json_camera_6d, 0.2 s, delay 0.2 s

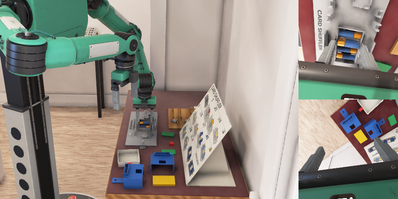R -85 2 1341, -1 91 41, 46 -36 81, 110. L -23 100 1872, 0 91 41, 100 2 -3, 55. Base. Camera 902, 0 -91 -41
{"right": {"position": [-0.085, 0.002, 1.341], "rotation": [-0.886, -0.195, 0.421, 0.464, -0.360, 0.810], "gripper": 0.110}, "left": {"position": [-0.023, 0.100, 1.872], "rotation": [0.035, -0.409, 0.912, 0.999, 0.018, -0.030], "gripper": 0.055}, "base": [0.000, 0.000, 0.000]}

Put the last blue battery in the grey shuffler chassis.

{"right": {"position": [-0.085, 0.002, 1.341], "rotation": [-0.886, -0.195, 0.421, 0.464, -0.361, 0.809], "gripper": 0.110}, "left": {"position": [-0.023, 0.096, 1.870], "rotation": [0.034, -0.408, 0.912, 0.999, 0.017, -0.030], "gripper": 0.024}, "base": [0.000, 0.000, 0.000]}
